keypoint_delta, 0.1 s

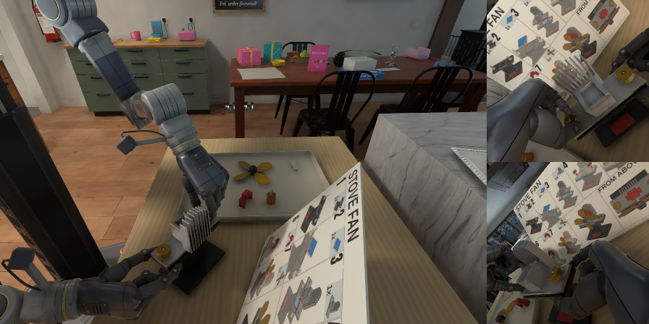R -152 414 284, 57 18 81, 82 1 -58, 29, tips 14 17 124, 15 78 125, 6 45 63, -10 43 56, -22 41 51. L -84 384 380, 0 100 1, -73 -1 68, 4, tips 21 -34 123, 15 -62 125, 6 -44 63, -10 -42 57, -21 -41 52. Base. Camera 497, 0 56 83, 100 1 0

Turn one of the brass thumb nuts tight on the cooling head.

R500500499512500491487500508t503534490i505465490m500500500r500500500l501499500 L500500501507499497495499499t496468484i507534482m500499500r500499499l500500500
